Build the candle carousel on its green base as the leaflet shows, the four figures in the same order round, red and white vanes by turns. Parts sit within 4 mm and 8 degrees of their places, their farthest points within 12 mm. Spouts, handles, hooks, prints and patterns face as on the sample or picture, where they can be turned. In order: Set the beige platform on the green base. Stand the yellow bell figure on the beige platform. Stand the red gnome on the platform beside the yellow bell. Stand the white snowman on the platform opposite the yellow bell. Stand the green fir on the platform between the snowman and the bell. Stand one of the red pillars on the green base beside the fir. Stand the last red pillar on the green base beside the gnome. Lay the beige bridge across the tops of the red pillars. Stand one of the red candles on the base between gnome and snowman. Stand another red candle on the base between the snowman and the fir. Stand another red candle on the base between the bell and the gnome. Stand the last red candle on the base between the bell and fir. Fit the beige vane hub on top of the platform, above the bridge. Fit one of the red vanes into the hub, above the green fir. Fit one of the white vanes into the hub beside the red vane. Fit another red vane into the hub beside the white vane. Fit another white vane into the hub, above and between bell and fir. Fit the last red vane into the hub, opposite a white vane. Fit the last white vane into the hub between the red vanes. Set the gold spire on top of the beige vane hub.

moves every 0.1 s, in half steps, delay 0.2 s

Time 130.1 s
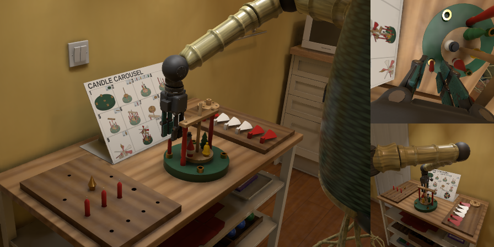C524 R495653580500600501577501436032e591540624

R417506418
R429504413
R440504408
R452506400e427518455
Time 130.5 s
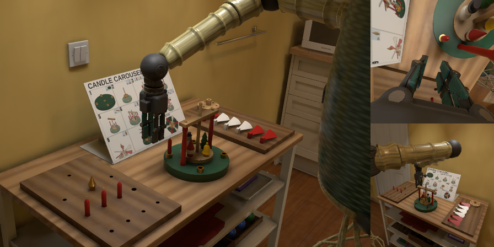C524 R477651564501600501577500436032e571539616

R459508394
R471508390
R477508392
R484516405498502502500
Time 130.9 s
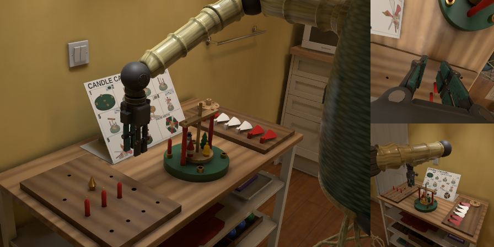C524 R466653543501600501577500436032e553542605

R488522425
R494526458e474524481
R496522482e491522491
R499512494
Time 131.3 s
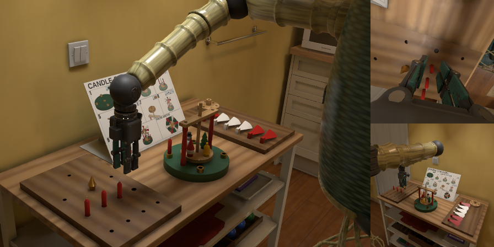C524 R462656522500600501577501436032e540545595

R500504498
hold
hold
R502516502
